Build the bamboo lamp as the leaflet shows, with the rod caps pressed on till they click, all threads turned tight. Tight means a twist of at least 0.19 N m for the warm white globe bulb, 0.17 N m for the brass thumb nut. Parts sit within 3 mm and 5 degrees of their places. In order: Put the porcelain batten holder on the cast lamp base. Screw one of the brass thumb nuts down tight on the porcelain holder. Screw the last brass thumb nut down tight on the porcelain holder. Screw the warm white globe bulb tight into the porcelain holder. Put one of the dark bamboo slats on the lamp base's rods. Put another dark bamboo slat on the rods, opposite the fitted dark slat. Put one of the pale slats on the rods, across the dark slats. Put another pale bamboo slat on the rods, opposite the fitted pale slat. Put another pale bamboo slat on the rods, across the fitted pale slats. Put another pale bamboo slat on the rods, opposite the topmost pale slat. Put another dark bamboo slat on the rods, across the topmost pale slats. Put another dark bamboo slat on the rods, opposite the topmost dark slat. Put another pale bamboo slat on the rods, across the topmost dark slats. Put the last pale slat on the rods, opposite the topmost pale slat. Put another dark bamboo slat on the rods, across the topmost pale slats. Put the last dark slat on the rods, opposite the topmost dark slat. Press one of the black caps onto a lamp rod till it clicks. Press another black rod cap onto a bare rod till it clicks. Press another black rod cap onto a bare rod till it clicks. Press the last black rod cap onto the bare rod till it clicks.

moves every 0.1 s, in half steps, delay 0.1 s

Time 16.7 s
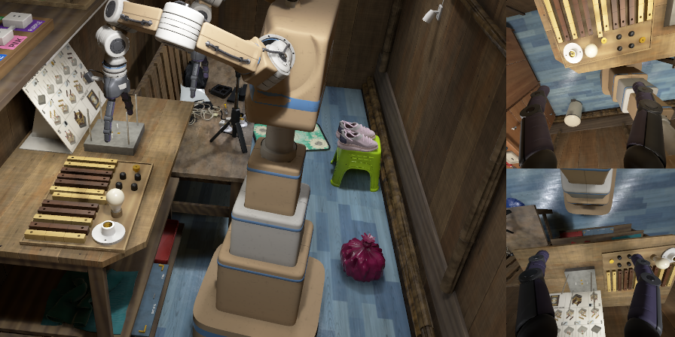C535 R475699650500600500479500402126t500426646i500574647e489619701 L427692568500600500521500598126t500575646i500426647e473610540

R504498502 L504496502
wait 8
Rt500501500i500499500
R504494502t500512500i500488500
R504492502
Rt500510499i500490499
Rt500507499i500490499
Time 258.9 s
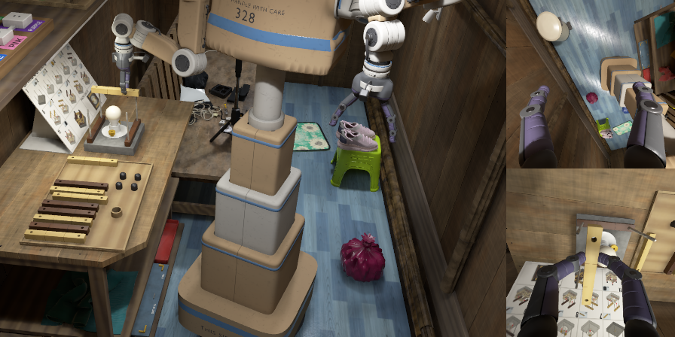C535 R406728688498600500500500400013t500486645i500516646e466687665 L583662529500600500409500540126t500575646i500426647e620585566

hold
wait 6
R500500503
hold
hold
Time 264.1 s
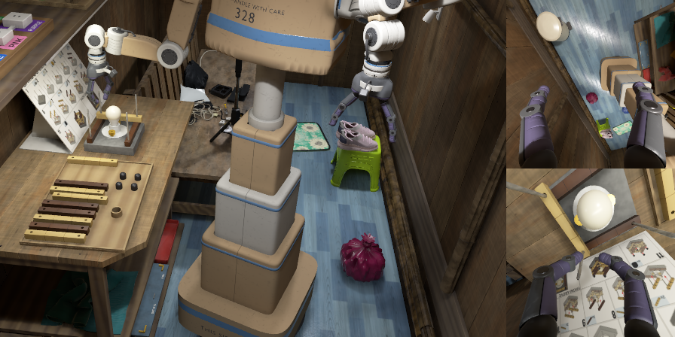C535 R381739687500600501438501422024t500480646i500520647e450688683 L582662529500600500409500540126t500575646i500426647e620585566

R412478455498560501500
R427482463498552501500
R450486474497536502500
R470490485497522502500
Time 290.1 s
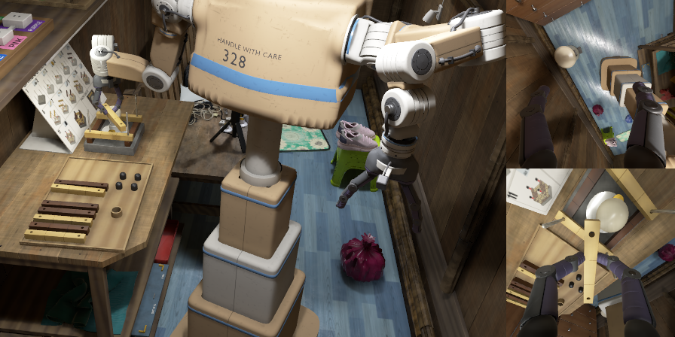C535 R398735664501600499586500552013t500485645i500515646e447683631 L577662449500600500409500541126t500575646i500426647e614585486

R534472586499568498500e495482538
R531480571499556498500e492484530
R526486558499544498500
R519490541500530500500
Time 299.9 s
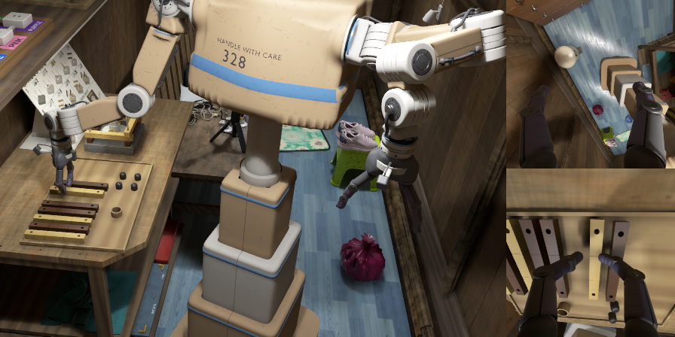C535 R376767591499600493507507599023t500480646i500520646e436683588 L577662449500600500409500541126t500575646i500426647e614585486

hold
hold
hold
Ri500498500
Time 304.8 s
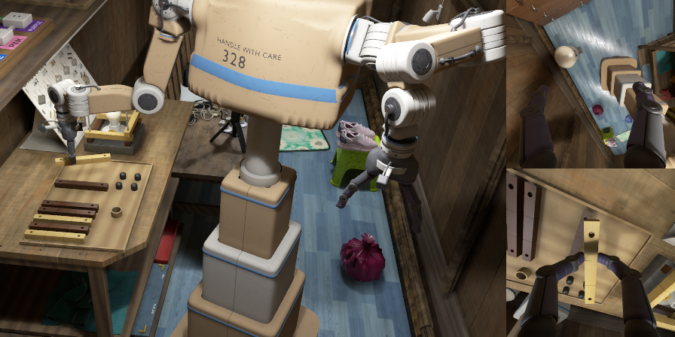C535 R379751611501600500465500594013t500485645i500515646e442687603 L577661449500600500409500540126t500575646i500426647e614585486

R516452606502440499500
R516450606500440497500
R517450603500442497500
R515452604502442499500
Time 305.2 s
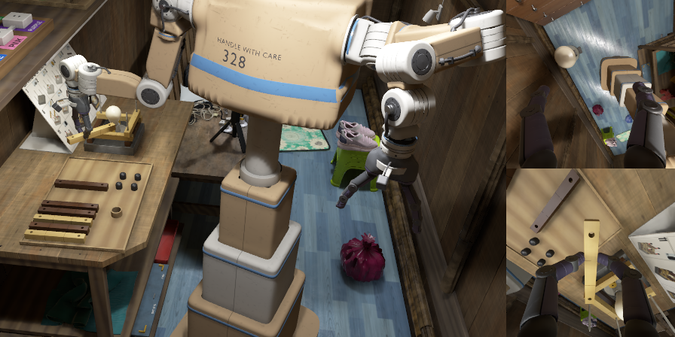C535 R382741633501600501429500570013t500485645i500515646e445687613 L577662449500600500409500541126t500575646i500426647e614585486

R515454604502442499500
R514458606502442499500
R511462605502444499500
R505474590502452499500
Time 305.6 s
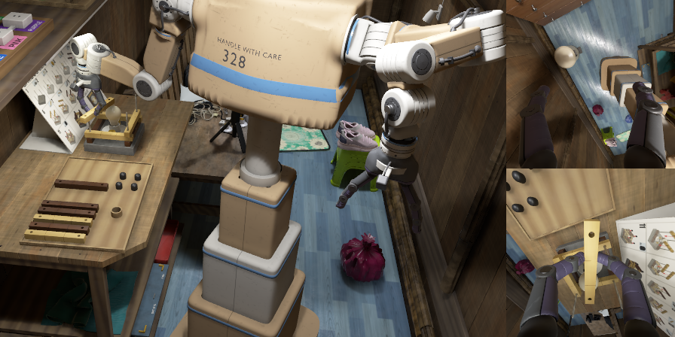C535 R385732656501600502406500534013t500485645i500515646e442685620 L577662449500600500409500541126t500575646i500426647e614585486

R501486568502464499500
R499492547503474500500
R500494532501484502500
R501496519500492500500
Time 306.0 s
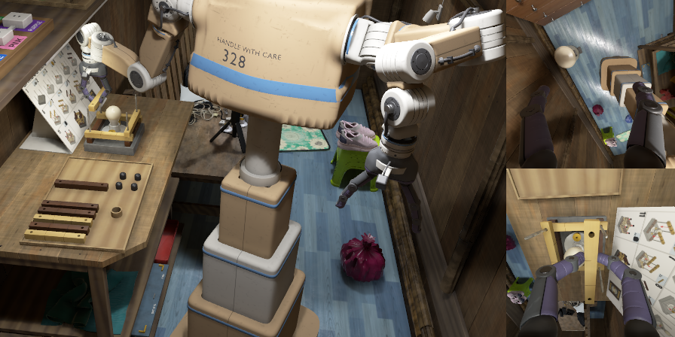C535 R385729669500600502401500510013t500485645i500515646e438682626 L577662449500600500409500541126t500575646i500426647e614585486

R501496512502494499500
R500496507
hold
hold
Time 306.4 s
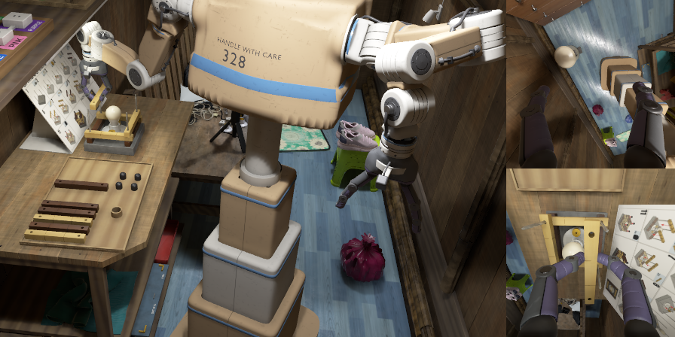C535 R385729671501600503400501507013t500485645i500515646e437681627 L577662449500600500409500541126t500575646i500426647e614585486

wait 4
R492498503
R473500504
R466504504
R475510503500502500500
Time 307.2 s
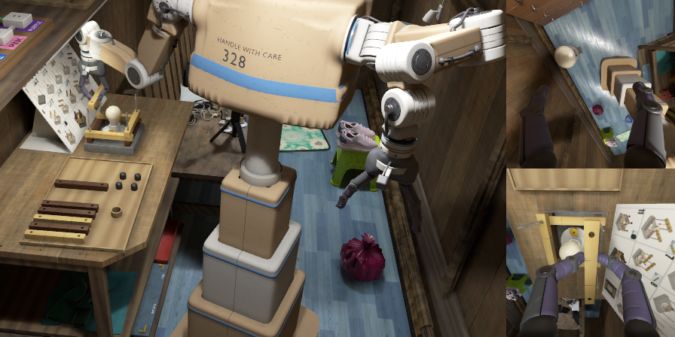C535 R382729671501600503400501507013t500485645i500515646e435680628 L577662449500600500409500541126t500575646i500426647e614585486

R487514502
R497516502
R501514502
hold
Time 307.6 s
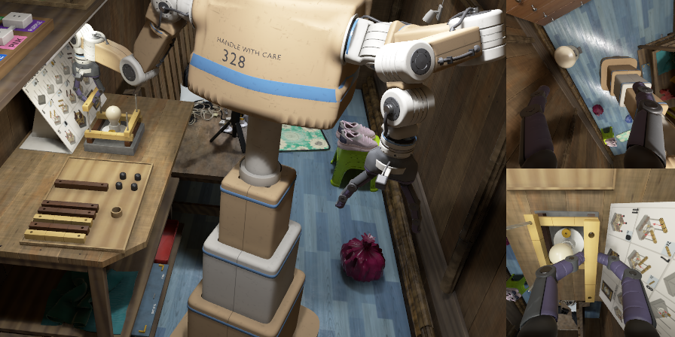C535 R378733671501600503400501508013t500485645i500515646e432678629 L577662449500600500409500541126t500575646i500426647e614585486

hold
hold
R503508500
R503524500
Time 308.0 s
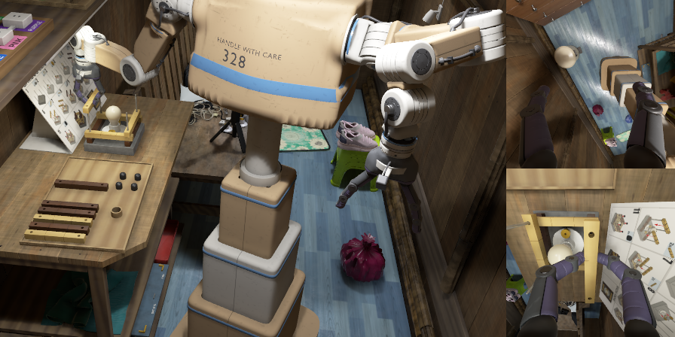C535 R378734671501600503400501508013t500485645i500515646e432679629 L577662449500600500409500541126t500575646i500426647e614585486

R501544502
R501562502
R501566502
R500558500
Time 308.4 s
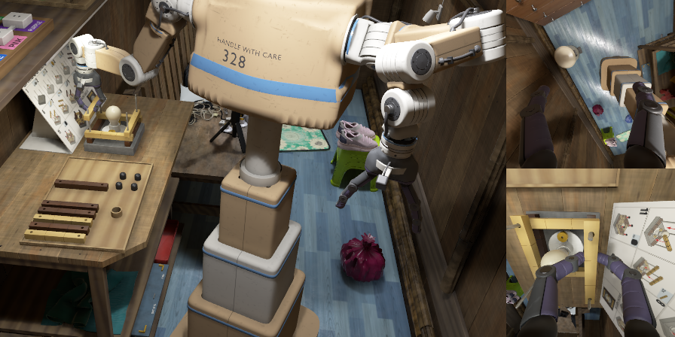C535 R379745671501600503400501508013t500485645i500515646e431678629 L577662449500600500409500541126t500575646i500426647e614585486

R500542500
R503528500
R501514502t500512495i500481492
R501506502500500500500t500499500i500499500
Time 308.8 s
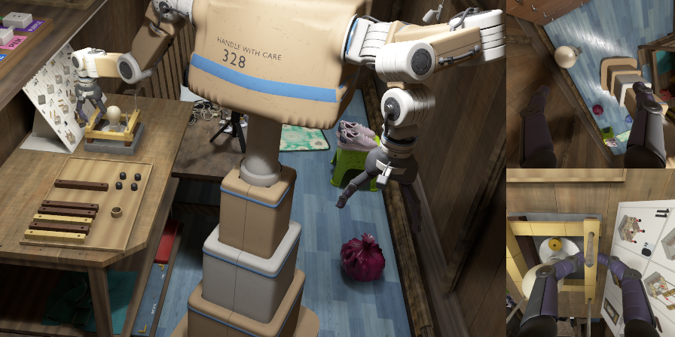C535 R378753671501600503400501508013t500485645i500515646e429677629 L577662449500600500409500541126t500575646i500426647e614585486

Rt500498500i500502500
Rt500498500i500503500
hold
hold
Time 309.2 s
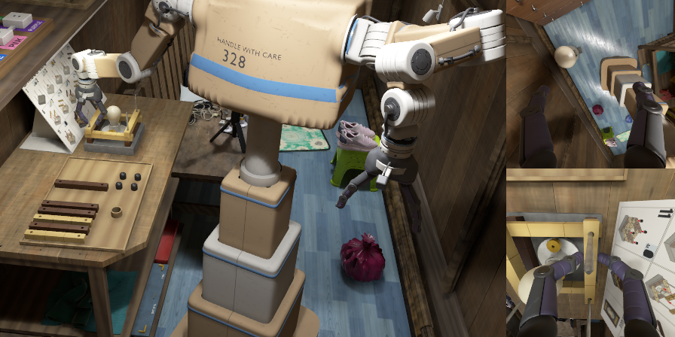C535 R378754671501600503400501508020t500482645i500518646e429677630 L577662449500600500409500541126t500575646i500426647e614585486

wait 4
R503478500
R502452499500496500500
R500426490500484500500t500499500i500501500
R499410478500472500500t500498500
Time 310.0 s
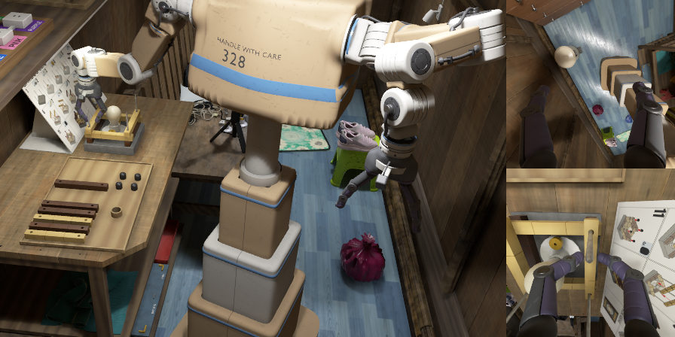C535 R378750671501600503400501507020t500482645i500518646e430678629 L577662449500600500409500541126t500575646i500426647e614585486

R500414466497462500500i500501500
R502430457497456500500
R509460440499448498500
R516490425499444498500
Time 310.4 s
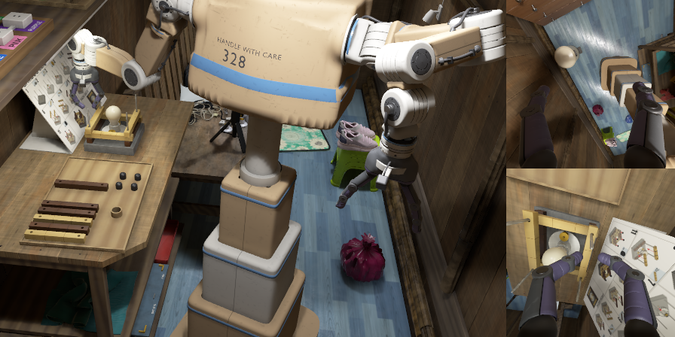C535 R378733664500600503402500481023t500480645i500519646e434681625 L577662449500600500409500541126t500575646i500426647e614585486

R521520412497440500500i500501500
R524540399496436498500
R525548397496436498500
R523550401497438500500
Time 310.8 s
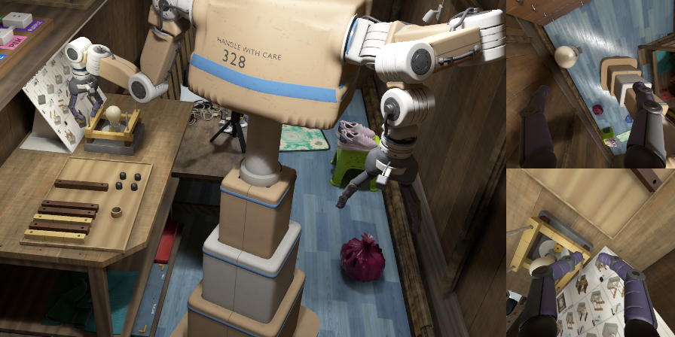C535 R382737643500600502423501437024t500480645i500520646e444687611 L577662449500600500409500541126t500575646i500426647e614585486

R520554400497440500500
R519556398497438500500
R517554402497440500500
R515552404497444500500
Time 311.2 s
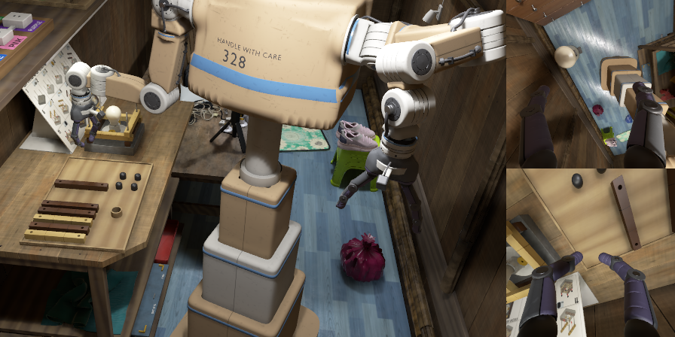C535 R386748624500600501453501412024t500480645i500520646e451689606 L577662449500600500409500540126t500575646i500426647e614585486

R513546418497452500500
R509536437498462501500
R507524458498474501500
R505514472497482500500
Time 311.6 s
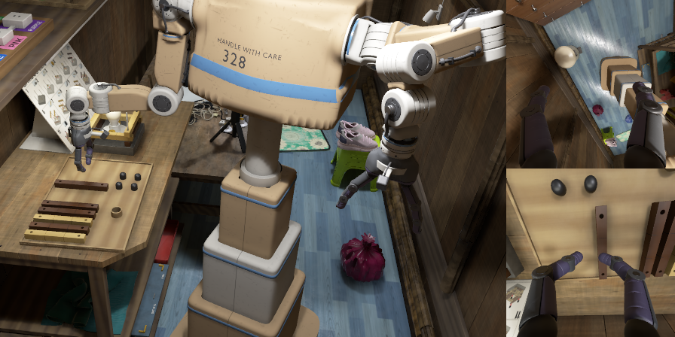C535 R388758606500600501487501401024t500480645i500520646e454689606 L577662449500600500409500541126t500575646i500426647e614585486

R502508486497490500500
R500504493498494501500
hold
R501498502
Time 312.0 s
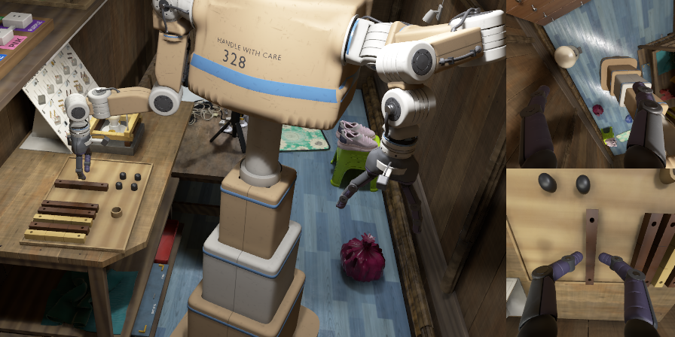C535 R389760601500600500497500400024t500480645i500520646e454689607 L577662449500600500409500541126t500575646i500426647e614585486

hold
hold
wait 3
R500518500
R500538500
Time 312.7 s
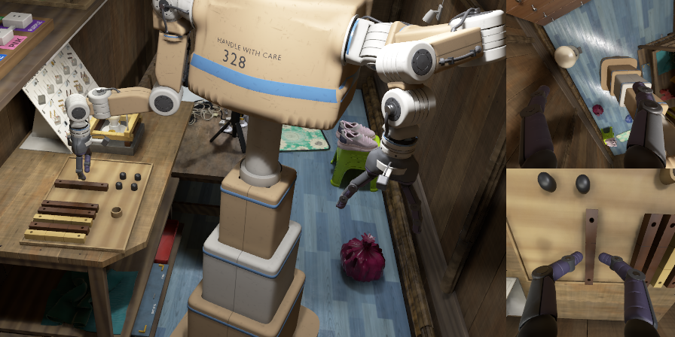C535 R389761601499600500497500400024t500480645i500520646e455689607 L577662449500600500409500541126t500575646i500426647e614585486

R501546502
R502540503500500500500
R501522504
hold
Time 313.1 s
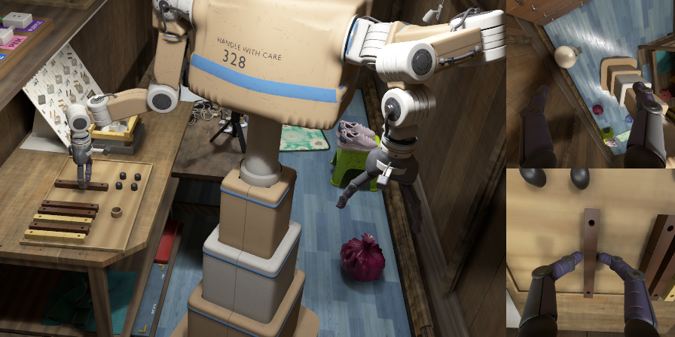C535 R389770601500600500497500400024t500480645i500520646e452689610 L577662449500600500409500541126t500575646i500426647e614585486

R501498502
Rt500504500i500496500
R500500500
Ri500496500
Rt500499500i500496500
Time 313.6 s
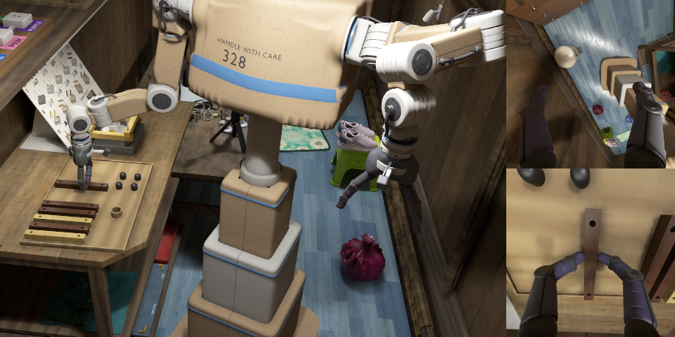C535 R389770601500600500497500400018t500483646i500517646e452689610 L577662449500600500409500541126t500575646i500426647e614585486

Rt500504499i500493498
Rt500514494i500480491
Rt500523489i500469483
Rt500524488i500467481
Rt500524488i500467481
R501498502
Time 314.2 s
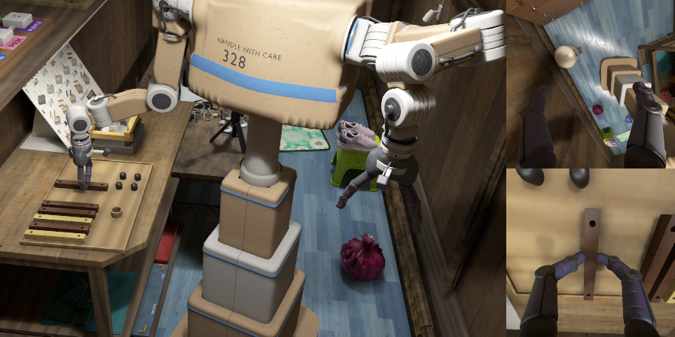C535 R389770601500600500497500400013t500485645i500515646e451689610 L577662449500600500409500541126t500575646i500426647e614585486

hold
Rt500523489i500466481
R501496502
R501490502
R501482502
R501468502
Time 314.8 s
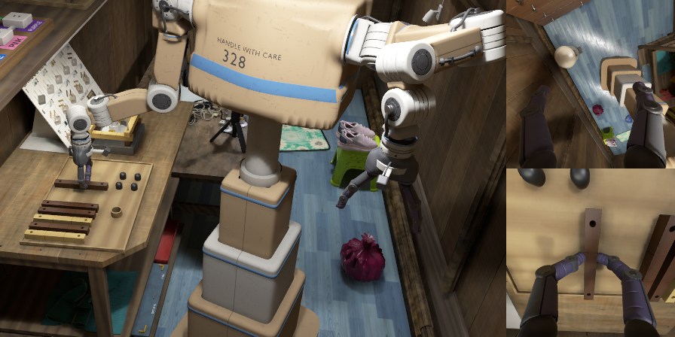C535 R389769601500600500497500400013t500485645i500515646e452689610 L577662449500600500409500541126t500575646i500426647e614585486

R501456502
R500456503
R501466502
R501478502
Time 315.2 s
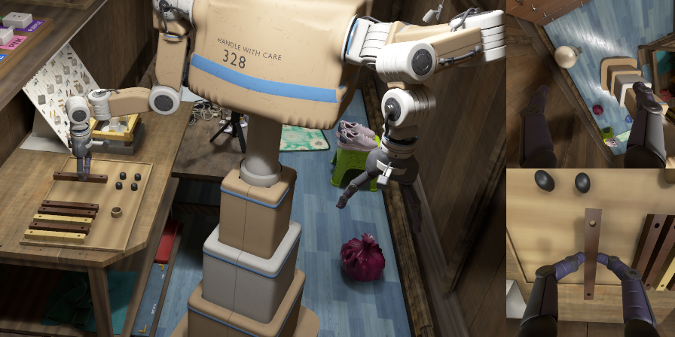C535 R389762601500600500497500400013t500485645i500515646e454689608 L577662449500600500409500541126t500575646i500426647e614585486

hold
hold
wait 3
R498498501
hold
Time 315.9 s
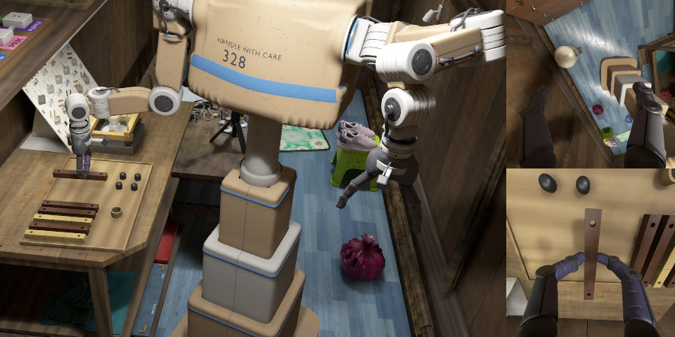C535 R389760601500600500497500400013t500485645i500515646e454689607 L577662449500600500409500541126t500575646i500426647e614585486

hold
hold
R504488519
R508476539
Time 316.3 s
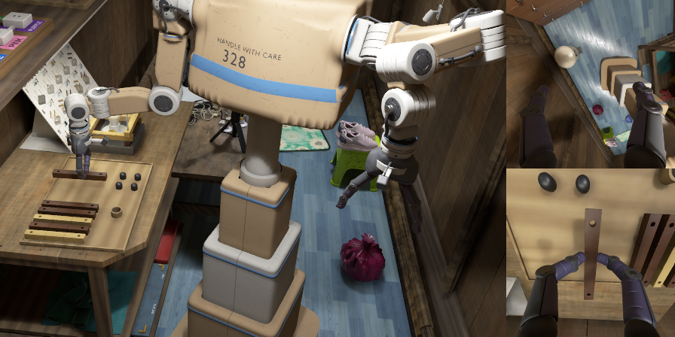C535 R389760601500600500497500400013t500485645i500515646e454689607 L577662449500600500409500541126t500575646i500426647e614585486

R512462562
R515452580500502500500
R517444593501502502500
R519442597
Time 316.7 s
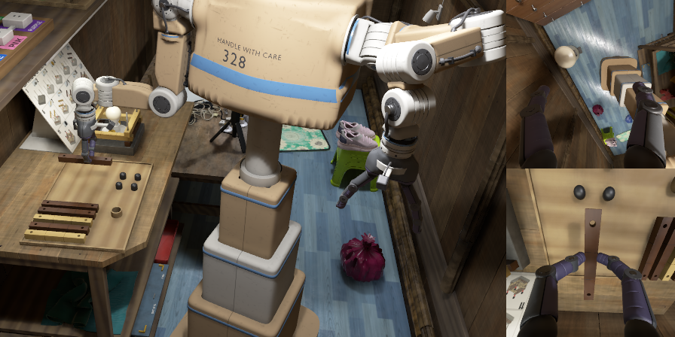C535 R391752615499600499496499400013t500485645i500515646e456689604 L577662449500600500409500540126t500575646i500426647e614585486

R519440599
R520440601500502500500
R519440599
R519442597
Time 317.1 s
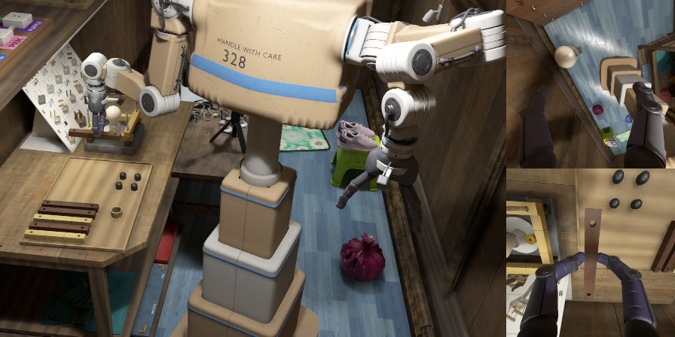C535 R396740636498600499496499400013t500485645i500515646e451689599 L577662449500600500409500541126t500575646i500426647e614585486

R515452583503500500500
R512462565
R507472541
R504480529
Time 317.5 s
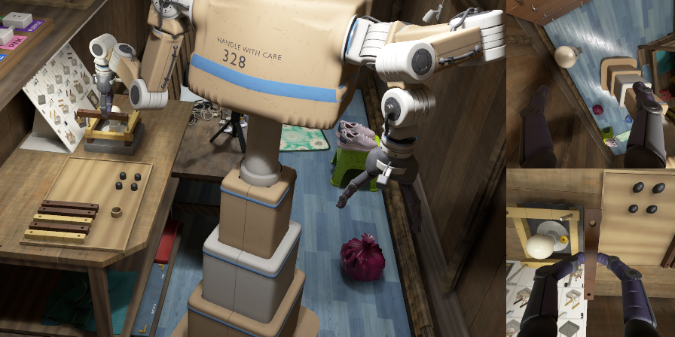C535 R398731651497600499495499400013t500485645i500515646e442687603 L577662449500600500409500541126t500575646i500426647e614585486

R503488518
R501492512
hold
R502496503
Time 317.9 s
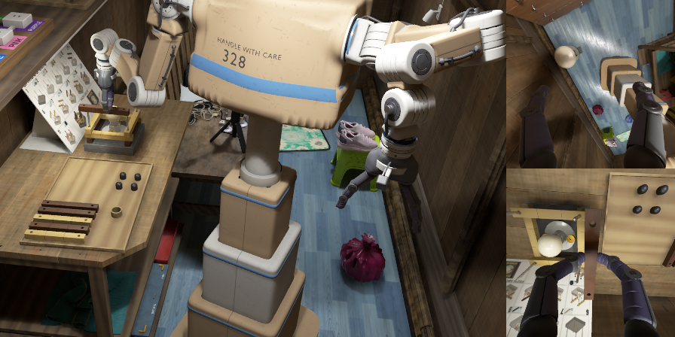C535 R399729654498600500496500400013t500485645i500515646e440686605 L577662449500600500409500541126t500575646i500426647e614585486

hold
R501498502
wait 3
R502498513
R504500529
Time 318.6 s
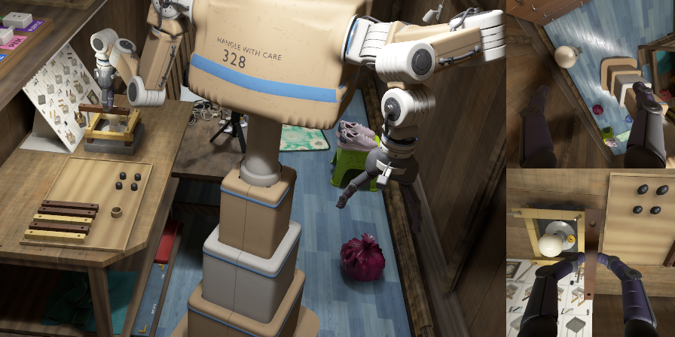C535 R399729654498600500495500400013t500485645i500515646e440686606 L577662449500600500409500541126t500575646i500426647e614585486

R504504537
R501512529
R502516516
R502518506
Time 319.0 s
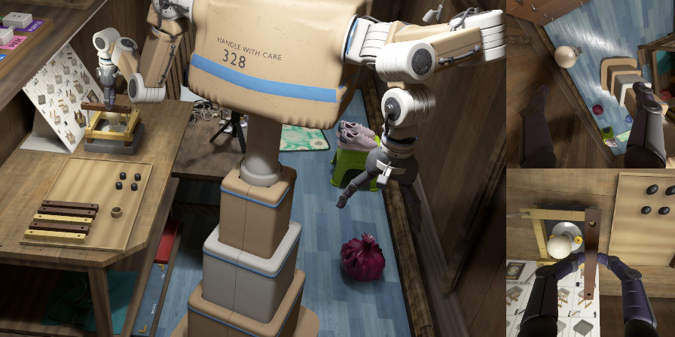C535 R399731660498600500495500400013t500485645i500515646e440686610 L577662449500600500409500540126t500575646i500426647e614585486

R502514503
hold
R501500502
hold
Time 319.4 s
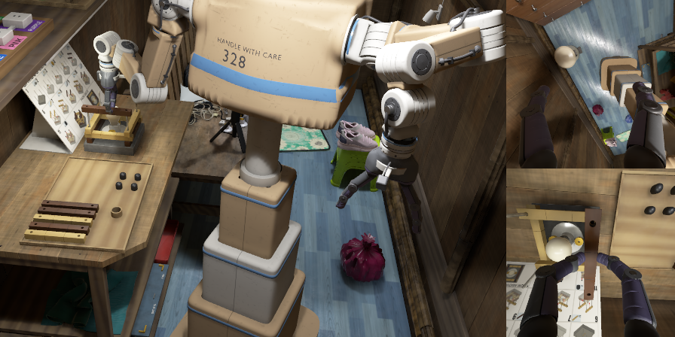C535 R399733661498600500495500400013t500485645i500515646e441686611 L577662449500600500409500541126t500575646i500426647e614585486

hold
R501510502
R501530502
R501548502
R501560502
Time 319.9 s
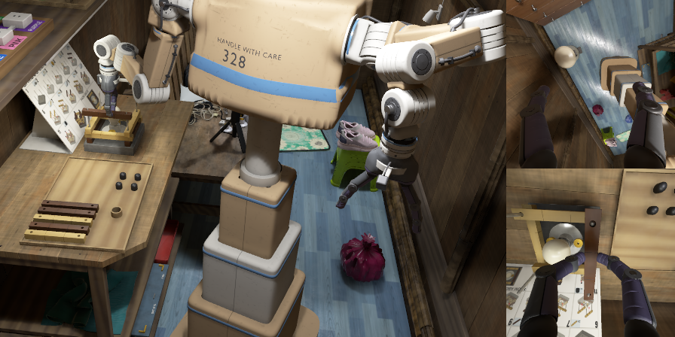C535 R399739661498600500495500400013t500485645i500515646e444687613 L577662449500600500409500541126t500575646i500426647e614585486

R501558502
R501540502
R501520502t500512495i500482492
R501508502t500499500i500499500
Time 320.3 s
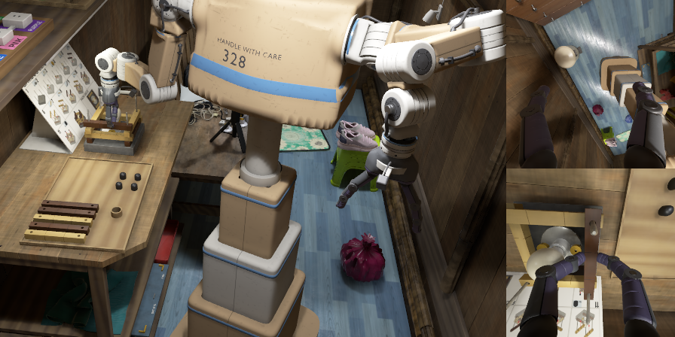C535 R399749661498600500495500400013t500485645i500515646e447687616 L577662449500600500409500540126t500575646i500426647e614585486

Rt500498500i500502500
Rt500498500i500502500
R501500502
hold
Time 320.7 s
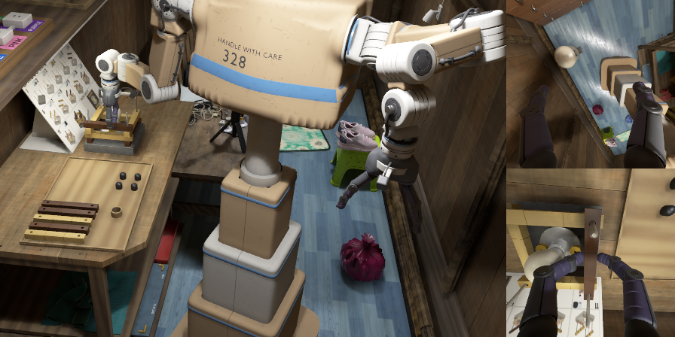C535 R399749661498600500495500400019t500482645i500518646e448687616 L577662449500600500409500541126t500575646i500426647e614585486

hold
hold
R502480499
R500464493499500498500t500499501
R495468469t500504499i500493498
